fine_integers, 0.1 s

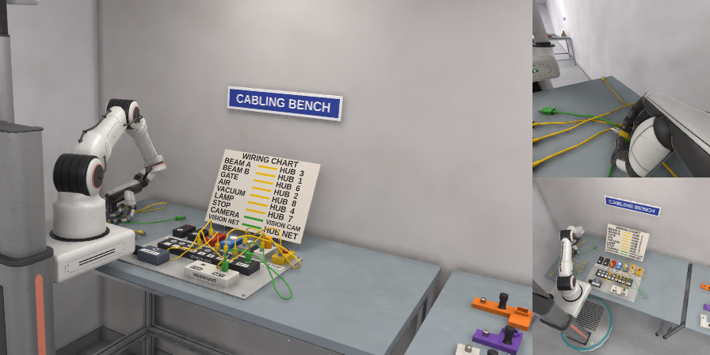R 466 262 -2, -40 -31 -86, -63 78 1, 0, tips 26 53 153, 25 87 154, 9 62 99, -14 57 89, -30 57 80. Base. Camera -962 -1194 671, 85 47 -22, 50 -87 6
46582,26151,-153,8728,-24733,2268,0,2553,5346,15313,2542,8697,15406,902,6172,9949,-1384,5744,8906,-2969,5657,8030,0,0,0

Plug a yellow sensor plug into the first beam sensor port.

46556,26082,-497,8686,-24720,2323,0,2475,5735,15155,2527,8497,15442,902,6167,9544,-1384,5794,8496,-2927,5750,7730,-1,0,-1
